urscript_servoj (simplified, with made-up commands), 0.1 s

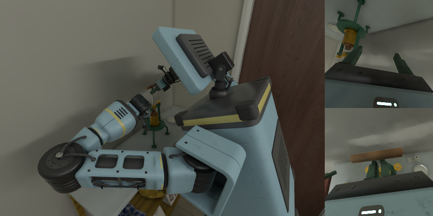R joints 147 36 -96 119 -109 75 78, 528 -92 346, 75 15 -64, 19 -98 0, 11. L joints 121 47 -80 133 -115 74 -123, 480 104 253, 62 -34 -71, 52 86 4, 90. Torso joints 426. Base. Camera -58 530 636, 58 -70 -43, -78 -63 -3
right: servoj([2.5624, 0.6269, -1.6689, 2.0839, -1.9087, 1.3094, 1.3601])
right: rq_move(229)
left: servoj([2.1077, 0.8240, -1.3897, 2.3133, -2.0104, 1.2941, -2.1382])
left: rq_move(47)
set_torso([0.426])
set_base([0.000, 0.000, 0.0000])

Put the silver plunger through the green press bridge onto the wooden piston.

right: servoj([2.5560, 0.6274, -1.6723, 2.0885, -1.9179, 1.3079, 1.3655])
right: rq_move(255)
left: servoj([2.1072, 0.8239, -1.3900, 2.3124, -2.0106, 1.2934, -2.1390])
set_base([0.000, 0.000, 0.0001])
